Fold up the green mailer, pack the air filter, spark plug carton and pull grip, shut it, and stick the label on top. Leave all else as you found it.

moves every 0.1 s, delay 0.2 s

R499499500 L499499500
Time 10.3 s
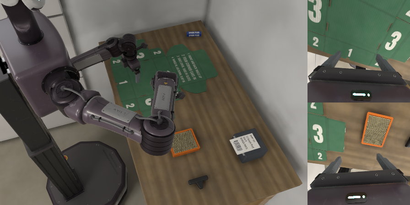C555 R510774412500600500554500416110e503677345 L472785491500600500554500416110e388755469

hold
R498498500 L499498500
R498493500e501494502 L498494500e501493501
R498485500e501486502 L498486501e501485501
R498478501e501480502 L498479501e502480500
R498474500e500478501 L498474500e504479500
R499475500e500478501 L499474500e504479500
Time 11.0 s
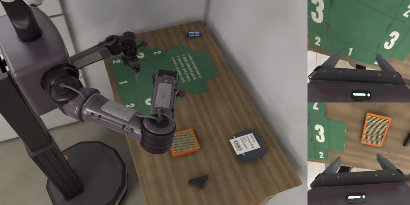C555 R510770412500600500554500416110e503674345 L472780491500600500554500416110e388751469

R499478500e501480502 L499477500e503479501
R499479501e501480502 L499480500e502479501
R499479501e501480502 L499480500e501479501
R499479501e501480502 L498480501e501479501
R498483500e501480503 L498483501e500479501
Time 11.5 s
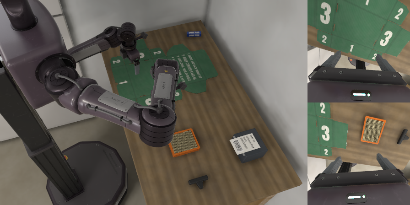C555 R510757412500600500554500416110e503662344 L472768491500600500554500416110e389740469

R498490500e502485503 L498490500e500484501
hold
hold
hold
hold
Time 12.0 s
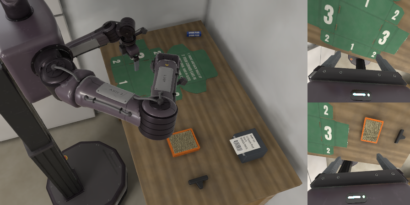C555 R510752412500600500554500416110e504654345 L472762491500600500554500416110e388731469

R498498500
hold
R498499501500499499500
R498501503500497499500
R496504507501495499500
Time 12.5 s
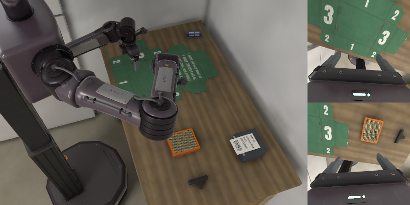C555 R510751412500600500554500416110e503654345 L472762491500600500554500416110e388732469

R495506510502492499500e503508506
R494507513503489498500e503510505
R492509516503486497500e504511508 Le503499501
R490511520504484496500e505512511 Le503499501
R487512524505482496500e504514511
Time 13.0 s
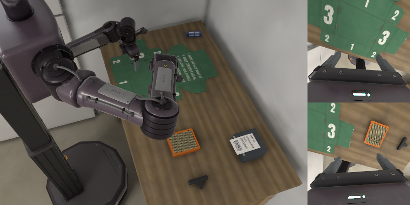C555 R509755417502600503566501425110e504656347 L472762491500600500554500416110e388732469

R484513527505480495500e504518512
R481514529506479495500e503521511
R478514532507478494500e501525512
R475513534507477494500e500528512
R472512535508478493500e498529512
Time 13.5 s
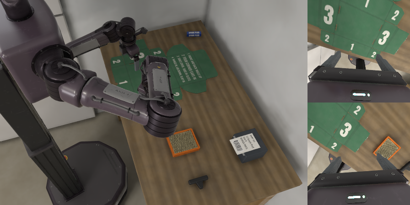C555 R501763431507599515589500455110e506665353 L472762491500600500554500416110e388732469

R469511535508479493500e496531511
R466508535508479492500e493534510
R466506534508481492500e490536508
R465504532508483492500e486538506
R466501529508485491500e482537505
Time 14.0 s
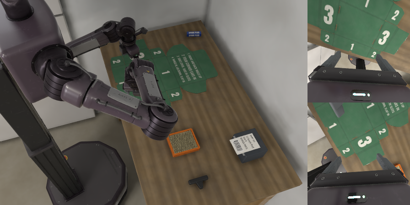C555 R487768449510595531599492490110e505682359 L472762491500600500554500416110e388731469

R468499525506487491500e480536504
R470498521504489491500e476536503
R473497517503491491500e473535501
R477497512501493492500e471532498
R481498506498495493500e468530497
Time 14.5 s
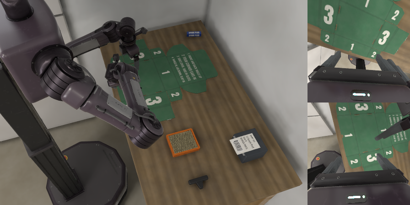C555 R468769464515588546595475517110e494702362 L472762491500600500554500416110e388731469

R483500500496497494500e466527496
R485501495494498495500e466524495
R487502491492498496500e466522495
R489504488491499497500e466518494
R490506485490499498500e466515494
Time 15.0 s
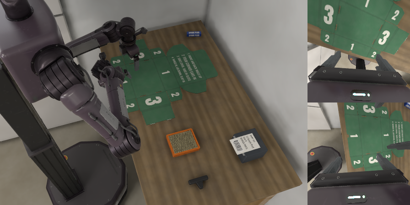C555 R459769465522589541590466526110e476718360 L472762491500600500554500416110e388731469

R489506482489499500500e467512494
R489506480489499501500e469509494
R490506480490499502500
R491506480490499502500
R491505482491499502500
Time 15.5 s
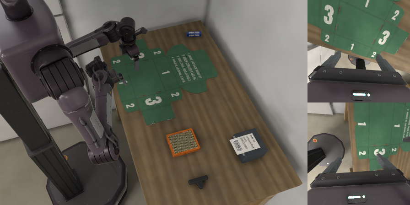C555 R453773456521595523590472534110e458726356 L472762491500600500554500416110e388731469

R491504484492499502500e482502496
R493503487494499502500e486501497
R495502490495499502500e489501498
R496501494
R497501497499500501500
